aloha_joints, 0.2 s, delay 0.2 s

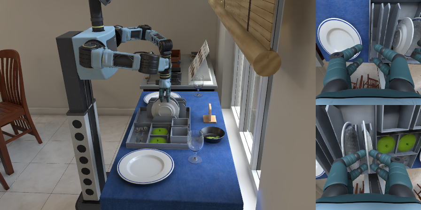R joints 83 5 -105 90 -97 79 1, 389 42 926, -1 -7 -100, -7 -99 7, 4, tips 19 -11 127, 19 9 127, -19 12 127, -19 -9 128. L joints 80 62 -91 124 -100 87 -28, 389 220 991, 0 4 -100, 0 -100 -4, 23, tips 19 20 131, 19 -20 131, -19 -20 131, -19 20 131. Torso joints 782. Base. Camera 523 -1453 1591, -11 90 -42, 99 10 -4
[1.404, 1.086, -1.584, 2.166, -1.745, 1.513, -0.487, 0.21, 0.019, 0.020, 0.131, 0.019, -0.020, 0.131, -0.019, -0.020, 0.131, -0.019, 0.020, 0.131, 1.450, 0.092, -1.825, 1.568, -1.688, 1.378, 0.010, 0.04, 0.019, -0.011, 0.127, 0.019, 0.009, 0.127, -0.019, 0.012, 0.127, -0.019, -0.009, 0.128, 0.782, 0.000, 0.000, 0.000]

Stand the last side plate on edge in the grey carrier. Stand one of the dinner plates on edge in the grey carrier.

[1.404, 1.086, -1.584, 2.166, -1.745, 1.513, -0.487, 0.21, 0.019, 0.019, 0.131, 0.019, -0.020, 0.131, -0.019, -0.020, 0.131, -0.019, 0.019, 0.131, 1.495, 0.100, -1.783, 1.597, -1.647, 1.425, 0.017, 0.04, 0.019, -0.011, 0.127, 0.019, 0.010, 0.127, -0.019, 0.012, 0.127, -0.019, -0.009, 0.127, 0.782, 0.000, 0.000, 0.000]
